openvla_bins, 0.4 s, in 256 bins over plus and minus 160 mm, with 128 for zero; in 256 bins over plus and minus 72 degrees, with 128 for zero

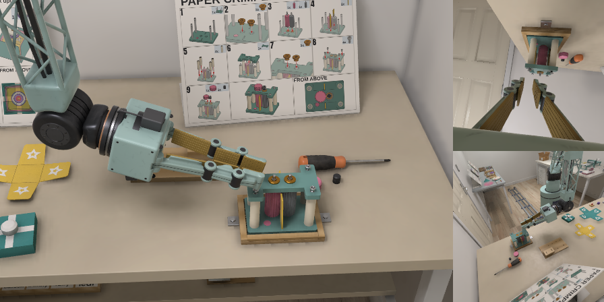R 42 36 1091, 96 28 7, 12 -63 77, 26. Base. Camera 869, 0 -77 -63

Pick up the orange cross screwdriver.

141 110 135 136 143 168 64 128 128 128
